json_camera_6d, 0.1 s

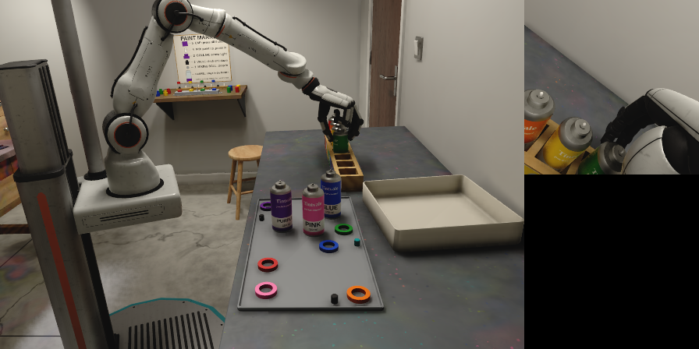R 273 -136 1451, 17 93 33, 98 -13 -12, 43, tips 21 33 176, 34 96 178, 8 98 178, -14 61 79, -31 60 72. Base. Camera 517, -6 -93 -36
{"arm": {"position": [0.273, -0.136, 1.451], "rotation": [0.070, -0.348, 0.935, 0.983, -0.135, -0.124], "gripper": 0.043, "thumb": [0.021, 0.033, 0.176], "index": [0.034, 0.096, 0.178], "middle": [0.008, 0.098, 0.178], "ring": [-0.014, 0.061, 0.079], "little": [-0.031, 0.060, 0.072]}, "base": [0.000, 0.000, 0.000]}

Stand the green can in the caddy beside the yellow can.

{"arm": {"position": [0.273, -0.136, 1.450], "rotation": [0.070, -0.348, 0.935, 0.983, -0.135, -0.124], "gripper": 0.030, "thumb": [0.021, 0.033, 0.176], "index": [0.034, 0.096, 0.178], "middle": [0.008, 0.098, 0.178], "ring": [-0.014, 0.062, 0.079], "little": [-0.031, 0.060, 0.073]}, "base": [0.000, 0.000, 0.000]}
